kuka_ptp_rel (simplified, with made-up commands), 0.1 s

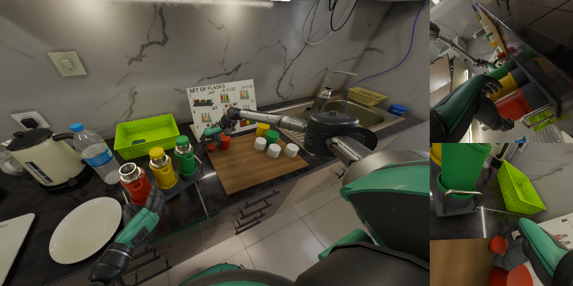R joints 74 43 -89 61 113 -46 -52, 597 -232 44, 0 0 -100, 57 82 0, 44, tips 16 19 124, 23 79 126, 6 79 125, -10 40 65, -22 39 59. L joints 54 61 -111 133 -59 -56 28, 379 91 105, 98 12 -18, -13 99 0, 75, tips 15 -2 124, 22 -92 125, 3 -92 125, -12 -92 122, -28 -93 108. Torso joints 346. Base. Head -23 40. Camera 95 -33 550, 68 -30 -67, -39 -92 1

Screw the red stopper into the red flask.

R: GRIP(53.2)
L: GRIP(75.3)
